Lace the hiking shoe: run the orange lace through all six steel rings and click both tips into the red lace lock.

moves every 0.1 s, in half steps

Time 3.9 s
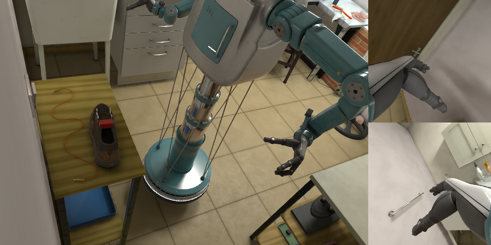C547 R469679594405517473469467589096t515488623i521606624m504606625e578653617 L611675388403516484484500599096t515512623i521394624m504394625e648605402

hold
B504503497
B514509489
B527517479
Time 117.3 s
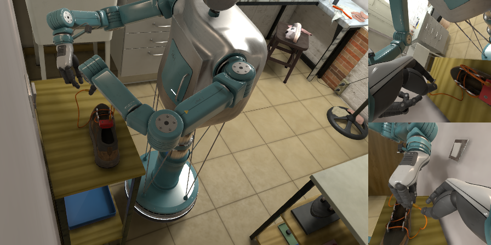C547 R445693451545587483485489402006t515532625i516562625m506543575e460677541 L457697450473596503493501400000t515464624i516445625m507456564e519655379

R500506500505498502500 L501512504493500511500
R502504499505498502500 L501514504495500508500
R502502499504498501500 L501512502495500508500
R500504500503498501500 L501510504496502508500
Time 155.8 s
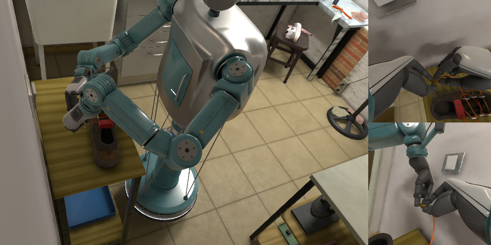C547 R454696415523570432452447430000t515537624i516554626m506545563e477697530 L457697410514587548573458554005t515467624i515438626m506455570e533665370

Lm500500502
L499498498m500500502
L502490489
R501500502501500502500 L505482479501502502500m500500502
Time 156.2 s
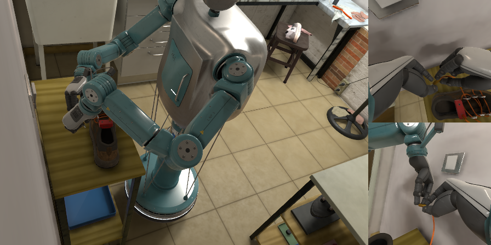C547 R454696415523570432452447430000t515537624i516554626m506545563e477697530 L458695408514587548574459554006t515468624i515438626m506456572e533665370

R504500505504494511500 L508482476498508507500
R509500507508488523500 L507486478496514512500m500501501
R512500509512482528500 L506492487493518515500m500501501
R512502510513480529500 L504500494492520518500
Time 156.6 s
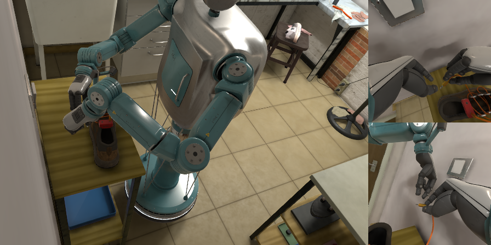C547 R455696417517577439468445423000t515537624i516554626m506545563e474695531 L459693405510589544582468547006t515468624i515438626m507456574e538664367

R512500510513480529500 L503506501490522520500
R513500512512480532500 L503508503490524520500
R513500512512480532500 L503508503490524520500
R513502512513480529500 L501510504492524520500
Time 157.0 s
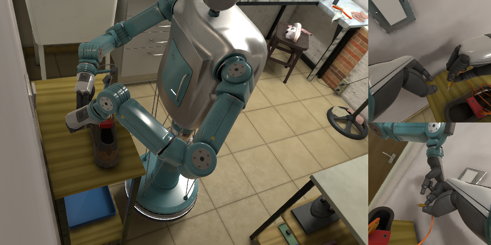C547 R458697420507585447492448415000t515537624i516554626m506545563e469690533 L459695405504593536593484533006t515468624i515438626m507457574e543666365

R512500510513482529500 L502510506492524520500
R512500510513482531500 L502510506492522520500
R515502512513480531500 L504510505490522520500e526502491
R513502512513480529500 L503510503490522520500
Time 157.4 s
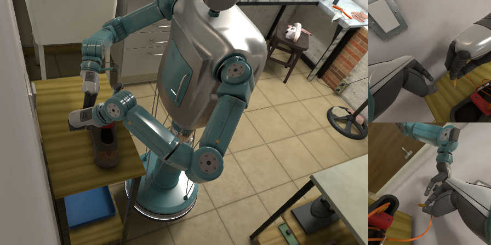C547 R460697422495589455512456411000t515537624i516554626m506545563e465685533 L459697406496595531598497520006t515468624i515438626m507457574e549667363

R513502512513480529500 L503510503492524520500
R515502512513480531500 L501510504492524518500
R514502510512480532500 L503510503492522520500
R515502512511480530500 L504512505492522520500
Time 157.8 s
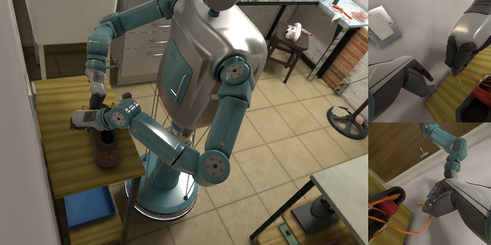C547 R462698425479590462536471411000t515537624i516554626m506545563e462681533 L459699406486596526599514501006t515468624i515438626m507457574e554669362

R513504512513482529500 L504510505490524520500
R513504512513482529500 L502510506490524520500
R516506514513480531500 L501510504492522520500
R520508514513480529500 L503512503492522518500
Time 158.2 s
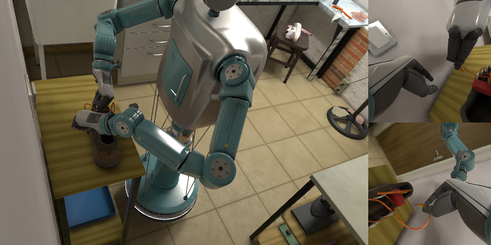C547 R465699428464587466552489416000t515537624i516554626m506545563e460677532 L459701407477595522595527483006t515468624i515438626m507457574e559670361

R524516515511484526500 L503510503492524518500
R529524515510486522500 L503510503492522520500
R526526512 L503508501493518517500
R520522508501498504500 L503508501495514510500
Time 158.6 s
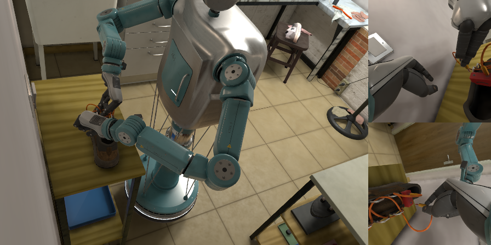C547 R470703431456584468560500420000t515537624i516554626m506545563e460676532 L460703407468592521587538468006t515468624i515438626m507457574e562670361

L500504500498508505500
R503504501500500500500 L498500501499502503500
L500500500
hold
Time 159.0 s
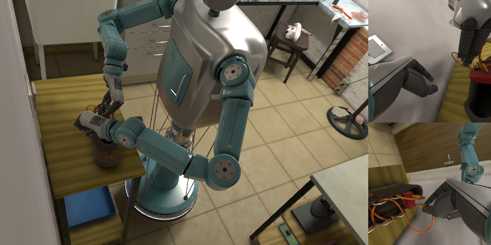C547 R471704431456584468560500420000t515537624i516554626m506545563e460677533 L460703408467592521586539466006t515468624i515438626m507457574e562670361

hold
hold
R502506499501500504500
R502510499505500507500
R502514499505500507500
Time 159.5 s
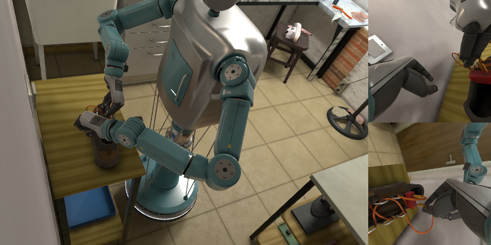C547 R471705431454583469559504420000t515537624i516554626m506545563e461677532 L460703408467592521586539466006t515468624i515438626m507457574e562670361

R500514500
R500514500
R500514500
R500516500
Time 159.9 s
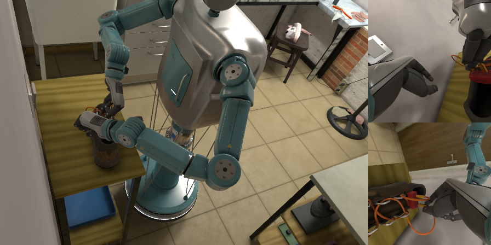C547 R471708431453583469559504420000t513537624i516554626m506545563e461678532 L460703408467592521586539466006t515468624i515438626m507457574e562669361

R500516500
R500510500
R498504501
hold
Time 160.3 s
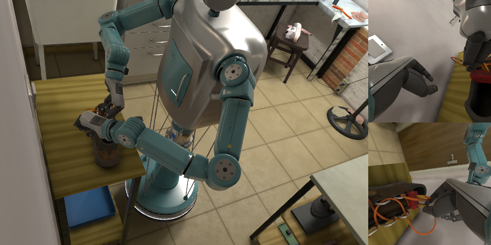C547 R471708431453583470559504420000t513537624i516554626m506545563e461679532 L460703408467592521586539466006t515468624i515438626m507457574e562670361

R498502501
hold
hold
hold
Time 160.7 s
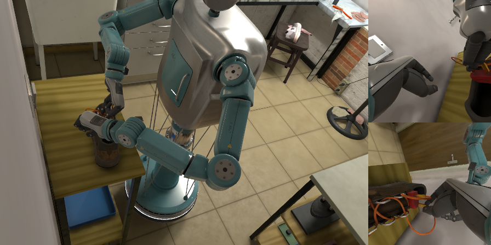C547 R471708431453583470559504420000t514537624i516554626m506545563e461679532 L460703408467592521586539466006t515468624i515438626m507457574e562670361

hold
hold
Rm500501499
Rt503510497i502490497m500500501
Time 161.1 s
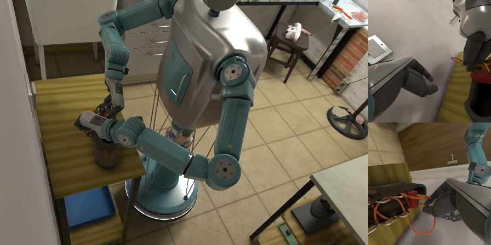C547 R471708431453583470559504420000t514537624i516554626m506545563e461679532 L460703408467592521586539466006t515468624i515438626m507457574e562670361

Rt502503499i501498499m500500504
Rt501497500i499506500m500498509
Rt501495500i499507500m500499506
Rt501495500i499507499
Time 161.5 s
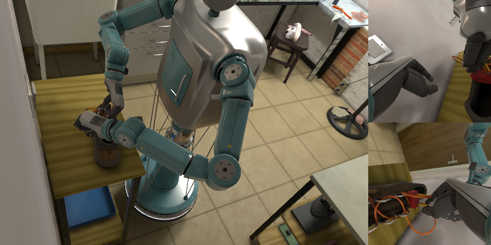C547 R471709431453583470559505420003t515533624i516560626m506544571e461679532 L460703408467592521586539466006t515468624i515438626m507457574e562670361

Ri499504500m500500502
Rt500499500m500500502
Rm500500502
Ri500499500m500500502
Ri500499500
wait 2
Lt501500500i500498500
Lt520496500i499486501m499502507
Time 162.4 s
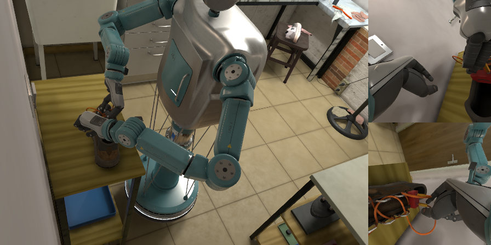C547 R471709431453583470559504420006t515531624i515562626m506543574e461679532 L460703408467592521586539466006t515468624i515438626m507457574e562670361

Lt541475489i501453496m498485537
Lt547457474i505435482m496437550
Lt529446460i507441473m498395519
Lt503451459i509465476m500412492
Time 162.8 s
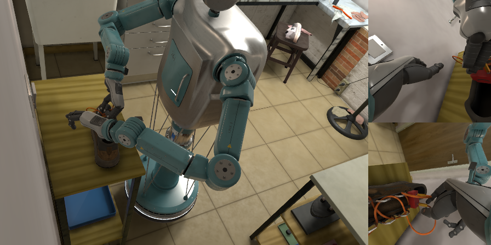C547 R471709431453583470559504420006t515531624i515562626m506543574e461679532 L460703408467592521586539466029t568428601i519373612m503395627e562670361

Lt489468473i507485486
Lt489485489i505494494m501489491
Lt492494497m500494493
R503496501t500497500i500504500 L499504504499500498500t496498500i501499499m500495494
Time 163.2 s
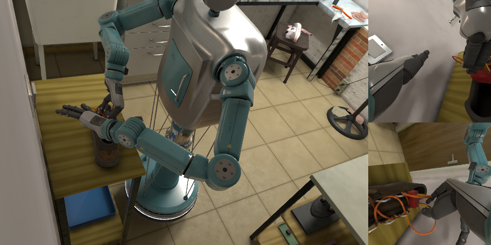C547 R471709431453583470559504420006t515531624i515562626m506543574e461679532 L460703408467592521586539466028t558397574i527357597m504350606e562670361

R508482505t500491500i500509500 L502514516498496490500t498499500
R515466512t500486500i500514500 L503524531498492482500t501500500
R515446518502500499500 L503534544497490474500t499500500
R509430526504500499500 L506540553496486472500t499500500
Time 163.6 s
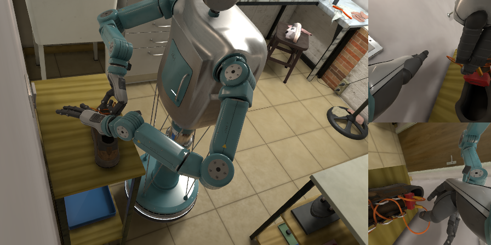C547 R473702433453583470559505420025t515519625i515575626m506543574e460676532 L461708413477596519591528469029t556396574i527357597m504347602e557673363

R496424537508500497500 L511542566494480477500
R483426548508502497500 L519540576493474488500
R470434553 L523530575494470502500
R463446550500500500500 L524522566496470512500
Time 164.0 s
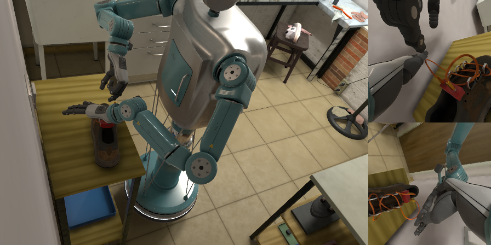C547 R470687443454585474559507419028t515517624i515576626m506543574e455667537 L465716427484598512597517485029t555396574i527357597m504347602e551683371

R462458541496498501500 L522520554497474516500
R465468534494500502500 L517524543497480516500
R473476527494500502500 L509528524497488510500e511530526
R483484517 L503526509e508512510
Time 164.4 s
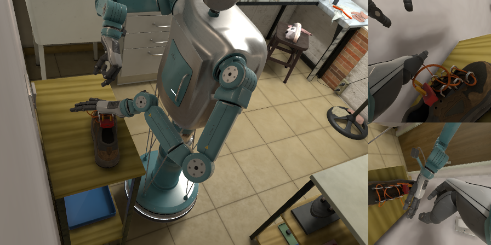C547 R464679450453583470559505420028t515517624i515576626m506543574e454664546 L468721436473596507596527499029t555396574i527357597m504347602e553693379

R490492508 L500516500500500500500
hold
hold
hold
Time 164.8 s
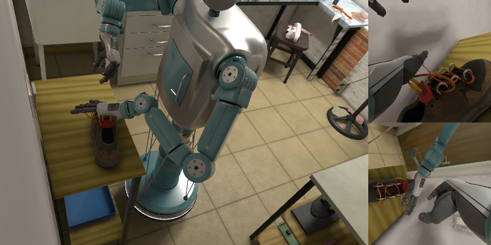C547 R462678451453583470559505420028t515517624i515576626m506543574e454663547 L468723436473596507596527500029t555396574i527357597m504347602e554693379

hold
hold
hold
L499514498
L499526498
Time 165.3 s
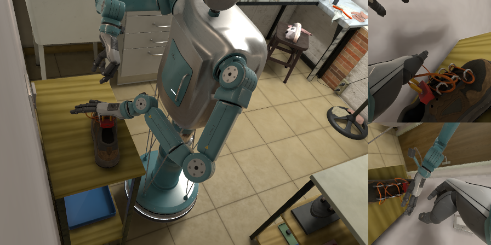C547 R462678451453583470559505420028t515517624i515576626m506543574e454663547 L468724436473596507596527500029t555396574i527357597m504347602e554694379

L499530498
L500528500
L501530502
L503538501t501500500
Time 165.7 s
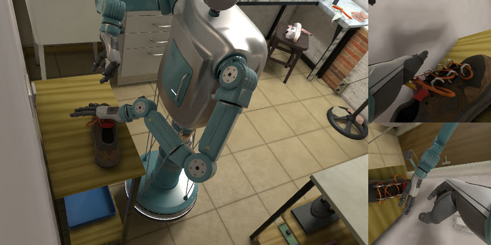C547 R462678451453583470559505420028t515517624i515576626m506543574e454663547 L467728436472596507596528499029t555396574i527357597m504347602e555695380

L504540499
L506540498
L504534499
L504530499
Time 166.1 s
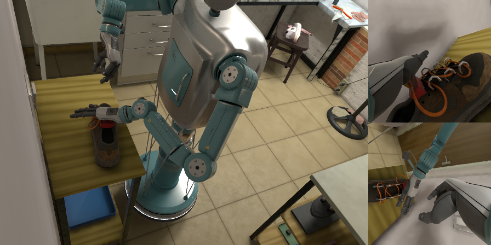C547 R463678451453583470559505420028t515517624i515576626m506543574e454663547 L467729436473596506596527499029t556396574i527357597m504347602e555696381

L506514498
L504496499501500502500
L497490499497500516500
L491486499494498532500e527514505
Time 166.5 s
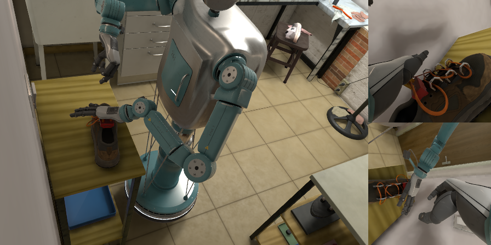C547 R462679451453583470559505420028t515517624i515576626m506543574e454663547 L467728436470595505595530498029t556396574i527357597m504347602e556696381

L490486502493498539500
L491486503492500537500
L494500502494500525500
L498518501
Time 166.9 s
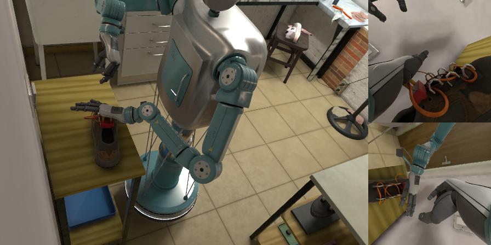C547 R462678451453583470559505420028t515517624i515576626m506543574e454663547 L464726436449586500586551497029t556396574i527357597m504347602e562700383

L501528502
L500532500
L501536497
L501538497
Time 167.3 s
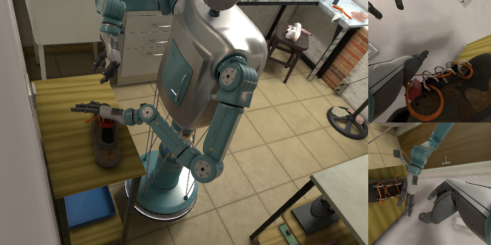C547 R462678451453583470559505420028t515517624i515576626m506543574e454663547 L464728436449586500586551496029t556396574i527357597m504347602e562700384

hold
L503528497
L501512497
L501490497
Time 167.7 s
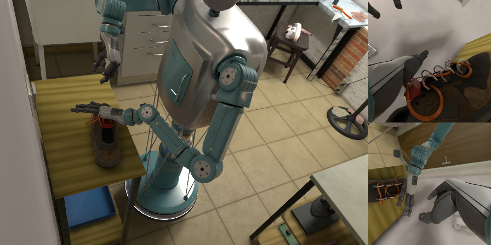C547 R462678451453583470559505420028t515517624i515576626m506543574e454663547 L464728436450587499587549496029t556396574i527357597m504347602e562700384

L499462496e497492491
L500436494e489482483
L501422478
L503418461
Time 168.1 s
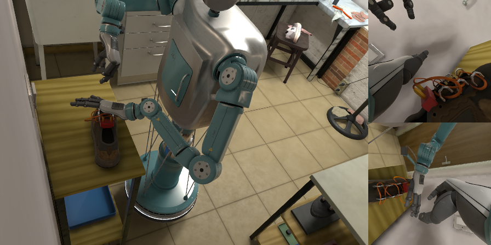C547 R462678451453583470559505420028t515517624i515576626m506543574e454663547 L464717435449586500586551497029t556396574i527357597m504347602e560697380

L502424446
L502436442
L502448446
L502458457
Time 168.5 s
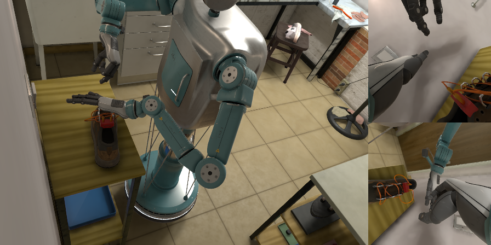C547 R462678451453583470559505420028t515517624i515576626m506543574e454663547 L465703423448586500586552497029t556396574i527357597m504347602e562687371

L502470470
L501480478
L500490489
hold
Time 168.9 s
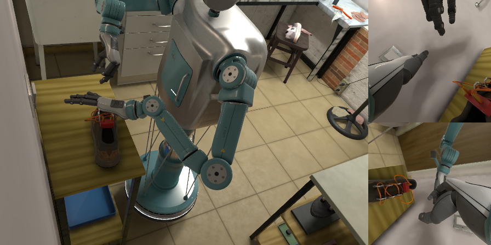C547 R462678451453583470559505420028t515517624i515576626m506543574e454663547 L465698418448586500586552497029t556396574i527357597m504347602e563682367

L500500500
hold
hold
hold
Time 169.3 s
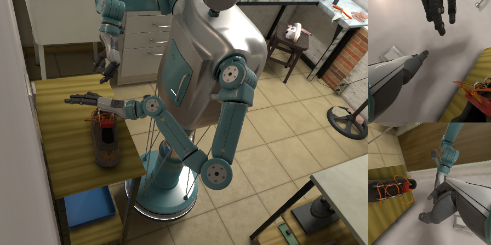C547 R462678451453583470559505420028t515517624i515576626m506543574e454663547 L465698418448586500585552497029t556396574i527357597m504347602e563682367

L500500500
hold
hold
hold
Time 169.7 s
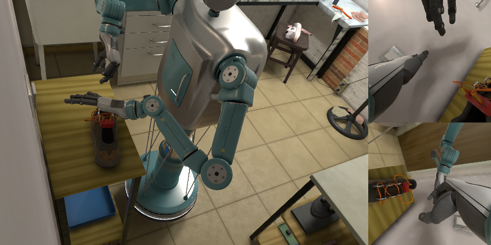C547 R462678451453583470559505420028t515517624i515576626m506543574e454663547 L465698418448586500586552497029t556396574i527357597m504347602e563682367

done
